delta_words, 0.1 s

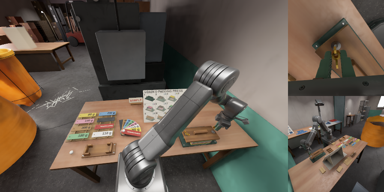R 523 619 385, -1 100 1, -49 0 -87, 16. Base. Camera 763, 0 64 77, 100 0 0

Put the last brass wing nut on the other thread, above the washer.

R down 10 tipaway 0 close 15 B500500500
